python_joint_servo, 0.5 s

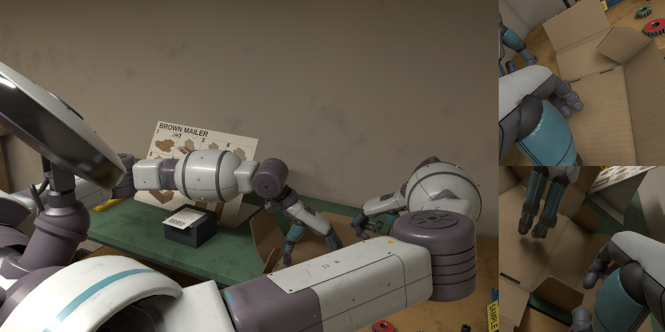R joints -45 145 74 52 140 -77 -87, 925 -255 890, 7 1 -100, -9 100 1, 16, tips 24 32 133, 26 84 135, 8 54 93. L joints 120 25 -82 98 75 -61 17, 756 -139 871, 0 0 -100, -54 84 0, 96, tips 21 1 153, 30 -116 154, 6 -116 155. Torso joints 281. Base. Camera -108 -528 1470, 77 53 -34, 58 -82 3
right.servo_j([-0.790, 2.531, 1.287, 0.913, 2.435, -1.339, -1.515])
right.gripper.move(0.016)
right.move_thumb(0.024, 0.032, 0.133)
right.move_index(0.026, 0.084, 0.135)
right.move_middle(0.008, 0.054, 0.093)
left.servo_j([2.096, 0.430, -1.424, 1.710, 1.309, -1.063, 0.301])
left.gripper.move(0.096)
left.move_thumb(0.021, 0.001, 0.153)
left.move_index(0.030, -0.116, 0.154)
left.move_middle(0.006, -0.116, 0.155)
torso.move(0.281)
base.move(0.000, 0.000, 0.000)

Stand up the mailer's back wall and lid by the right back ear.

left.servo_j([2.077, 0.426, -1.421, 1.692, 1.330, -1.043, 0.231])
